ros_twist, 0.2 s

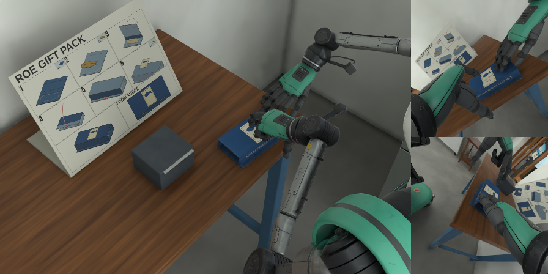R 566 -155 828, 0 13 -99, -13 98 13, 30, tips 55 104 74, 27 143 97, 4 154 101, -18 145 97, -40 123 85. L 483 1 896, 23 4 -97, -97 -11 -23, 96, tips 15 12 123, 23 -102 126, 6 -106 126, -10 -40 66, -21 -39 59. Base. Camera -135 641 1953, 52 -37 -77, -58 -81 -1

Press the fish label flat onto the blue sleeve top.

right_twist: {linear: {x: 0.000, y: 0.000, z: 0.000}, angular: {x: 0.00, y: 0.00, z: 0.00}}
right_gripper: {position: 0.015}
right_thumb: {thumb_x: 0.000, thumb_y: 0.000, thumb_z: 0.000}
right_index: {index_x: 0.000, index_y: 0.000, index_z: 0.000}
right_middle: {middle_x: 0.000, middle_y: 0.000, middle_z: 0.000}
right_ring: {ring_x: 0.000, ring_y: 0.000, ring_z: 0.000}
right_little: {little_x: 0.000, little_y: 0.000, little_z: 0.000}
left_twist: {linear: {x: 0.000, y: 0.000, z: 0.000}, angular: {x: 0.00, y: 0.00, z: 0.00}}
left_gripper: {position: 0.096}
left_thumb: {thumb_x: 0.000, thumb_y: 0.000, thumb_z: 0.000}
left_index: {index_x: 0.000, index_y: 0.000, index_z: 0.000}
left_middle: {middle_x: 0.000, middle_y: 0.000, middle_z: 0.000}
left_ring: {ring_x: 0.000, ring_y: 0.000, ring_z: 0.000}
left_little: {little_x: 0.000, little_y: 0.000, little_z: 0.000}
cmd_vel: {linear: {x: 0.000, y: 0.000}, angular: {z: 0.00}}
